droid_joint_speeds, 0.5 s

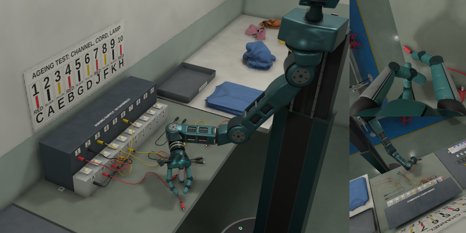R joints 64 27 61 74 -107 84, 416 -268 834, 42 41 -81, -58 -57 -58, 27, tips 0 30 107, 16 9 153, -15 9 152. Torso joints 676. Base. Camera 1534 421 2009, -71 -46 -53, -56 83 3

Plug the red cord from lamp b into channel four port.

[0.00, 0.00, -0.02, 0.00, 0.01, -0.02, 0.79, 0.000, 0.000, 0.000, 0.005, 0.005, 0.000, -0.006, 0.005, 0.002, 0.000, 0.000, 0.000, 0.000]
